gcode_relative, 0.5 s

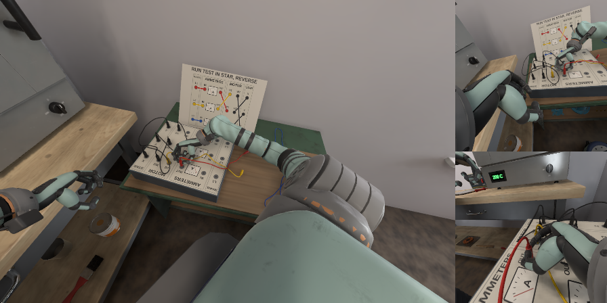R 434 -200 110, -36 69 -63, 90 45 -2, 2, tips 15 28 91, 16 48 93, 6 38 52. L 416 19 225, -25 -40 -88, -85 53 0, 11, tips 14 -22 90, 14 -57 92, 6 -36 62. Base. Head -46 46. Camera 128 -59 607, 36 -50 -79, -71 -69 11

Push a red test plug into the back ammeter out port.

T1 G91 G1 X0.1 Y0.1 Z-2.4 A0.0 B0.0 C0.0 S0.0
T1 M100 (thumb) 0.1 2.8 -1.6
T1 M100 (index) 0.7 -2.1 -1.8
T2 G91 G1 X0.0 Y0.0 Z0.0 A0.0 B0.0 C0.0 S11.3
